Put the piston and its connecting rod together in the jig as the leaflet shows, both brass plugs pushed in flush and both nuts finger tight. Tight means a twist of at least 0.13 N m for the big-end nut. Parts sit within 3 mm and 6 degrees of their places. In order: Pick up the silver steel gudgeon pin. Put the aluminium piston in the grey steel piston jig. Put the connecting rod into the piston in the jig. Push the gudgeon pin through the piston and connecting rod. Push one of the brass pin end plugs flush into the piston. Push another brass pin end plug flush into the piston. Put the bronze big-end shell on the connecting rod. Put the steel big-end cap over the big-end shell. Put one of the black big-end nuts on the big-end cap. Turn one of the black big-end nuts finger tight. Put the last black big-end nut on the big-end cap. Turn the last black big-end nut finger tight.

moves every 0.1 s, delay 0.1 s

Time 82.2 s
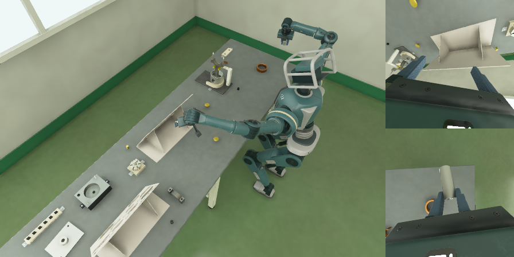C553 R680795671522595523590489458029e731751617 L487771460485586549405502467110e566748434

R512506500493484505500e518517497
R506510499493484506500e515520500
R503513499494483506500
R499515498495483506500
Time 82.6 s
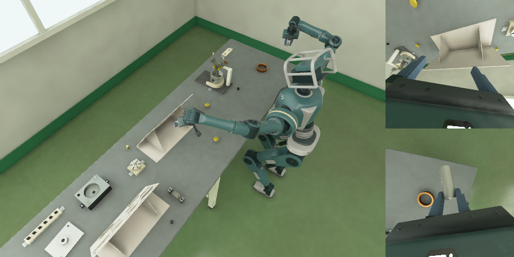C553 R684798671508598515598495482029e738759616 L487771460485586549405502467110e566748434

R496516498495483507500
R492516498496483507500
R490516498497483507500
R487517497498482507500
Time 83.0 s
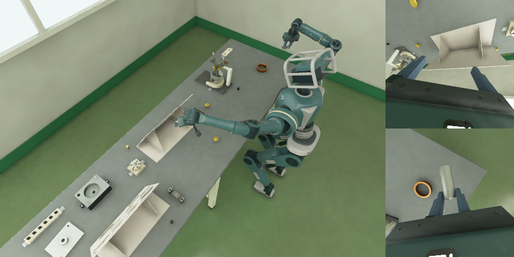C553 R682805670495599509600505507029e741766617 L487770460485586549405502467110e566748434

R484516498498482507500
R482515498498483507500
R480515498499483507500
R477515497500482508500
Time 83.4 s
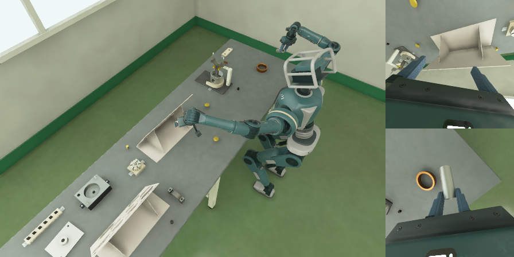C553 R676812670484599504595514529029e741770618 L487771460485586549405502467110e566748434

R476513497500482508500
R474512497501482508500
R473511497501483508500
R472511497502483508500
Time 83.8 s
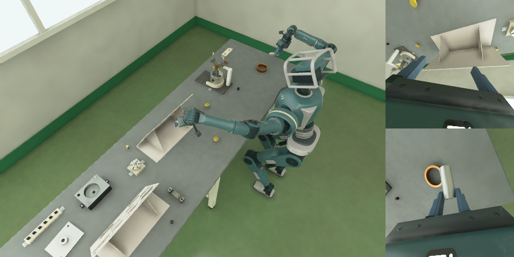C553 R666818669473596498581524553029e738776622 L487771460484586549405502467110e566748434

R470510498502483508500
R469509497503482507500
R469508496503482507500
R468507496504483508500
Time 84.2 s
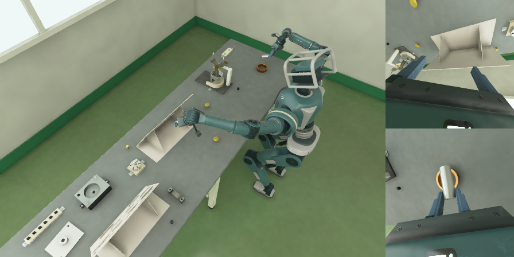C553 R654823668464593492562530572029e732785627 L487771460484586549405502467110e566748434

R467506496504483508500
R466506496504483508500
R466505496504483508500
R466505495505483508500
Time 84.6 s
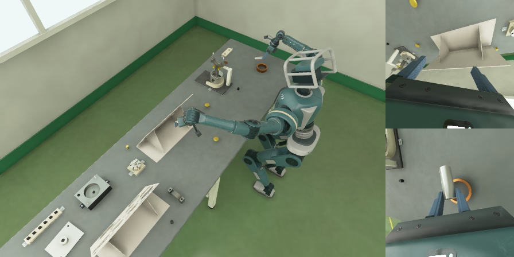C553 R638827666456589486535531589029e720799633 L487771460484586549405502467110e566748434

R466504495506484508500
R465503495506484508500
R465503495506484508500
R465502493506483508500
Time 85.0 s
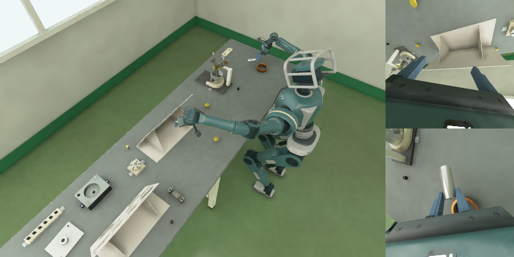C553 R623828664450585482508525596029e708806635 L487771460484586549406502467110e566748434

R466501493506483508500
R466501493506484508500
R466501494507484508500
R467500493508484508500
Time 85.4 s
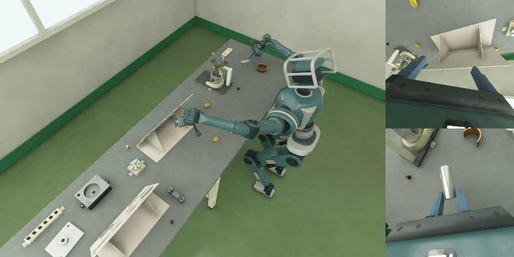C553 R608830662446581477482516597029e696810636 L487771460484586549406502467110e566748434

R467500492508484508500
R467500492507485508500
R467500492508485508500
R468499491508484508500
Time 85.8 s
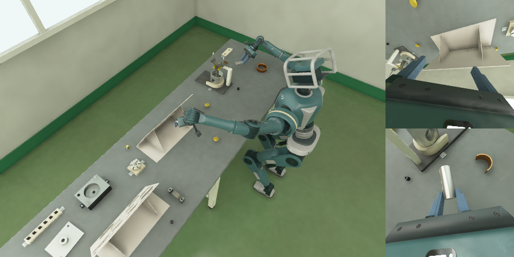C553 R594830659444578473459502591029e683812636 L487771460484586549406502467110e566748434

R469498491508484508500
R470499491508485508500
R471500490509485508500
R471500490509485508500
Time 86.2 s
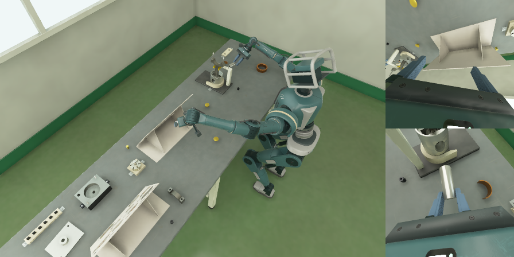C553 R580830656442575469439485578029e672811634 L487771460484586549406502467110e566748434

R472500490509485508500
R475499490509486508500
R479499491508488506500
R487499495504493504500
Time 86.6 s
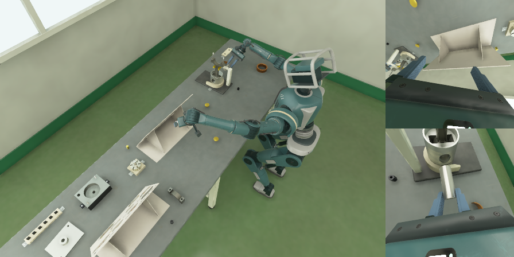C553 R570830652441574467428470562029e664810632 L487771460484586549406502467110e566748434

R495499498
R500499500500500501500
hold
R500500500
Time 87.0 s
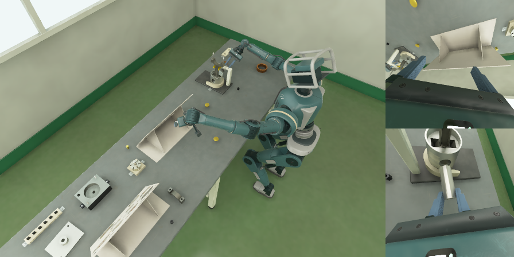C553 R567830651441573466425465556029e661809631 L487771460484586549405502467110e566748434

R497504499
R494508498499501500500
R493510498
R495509499500501500500
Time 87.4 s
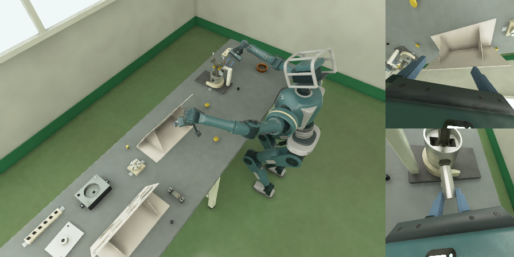C553 R565833650441573466425466557029e659810630 L487771460485586549405502467110e566748434

R497505499
hold
hold
hold
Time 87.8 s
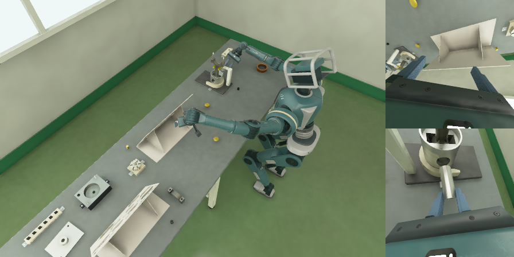C553 R564835650441574467425466557029e659811630 L487771460485586549405502467110e566748434

R496501495500500500500
R493502490
R492502487500500499500
R493501489
R493500491
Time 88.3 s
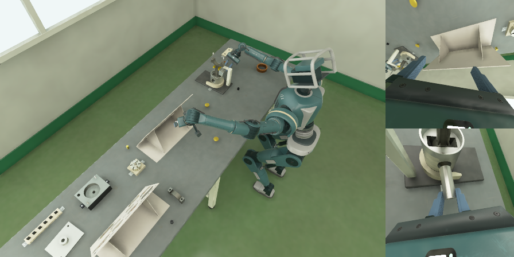C553 R561836647442574467425466557029e658811629 L487771460485586549405502467110e566748434

R494499492
R494499492
R495499492
R496500494
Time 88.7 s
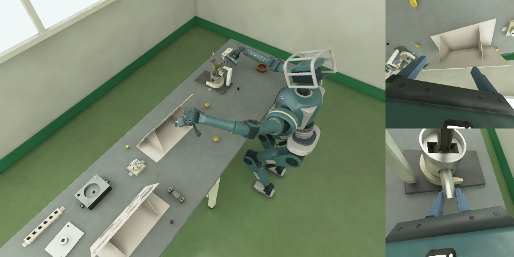C553 R558836643442574467425466557029e656812628 L487771460484586549405502467110e566748434

hold
hold
hold
hold
R498499496
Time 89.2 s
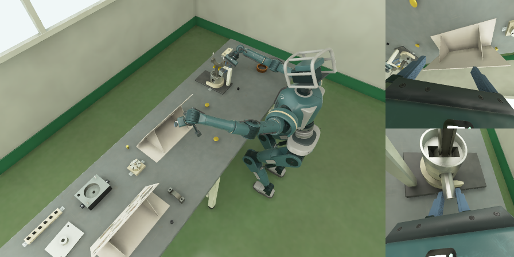C553 R557836642442574467425466557029e656812628 L487771460485586549405502467110e566748434

R495499492
R492500489
R492500489
R492500489
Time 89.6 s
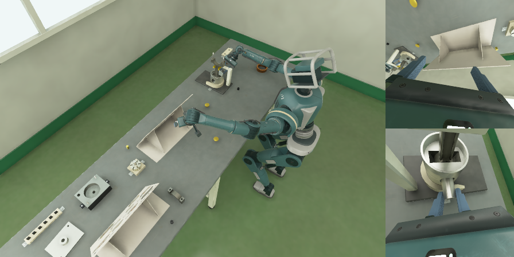C553 R555836638441574467425466557029e655812627 L487771460484586549405502467110e566748434

R492500489
R495500492
hold
hold
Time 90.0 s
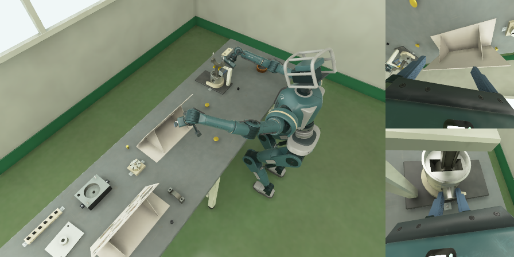C553 R552836635442574467425466557029e652812626 L487771460485586549405502467110e566748434

R500500500500500500500
R500500500500500500510
hold
hold
hold
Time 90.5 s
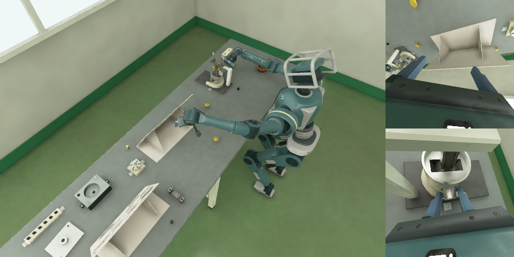C553 R552836635441574467425466557039e653812626 L487771460484586549405502467110e566748434

R501500501
R504500506
R508501512
R510501514
R509500513
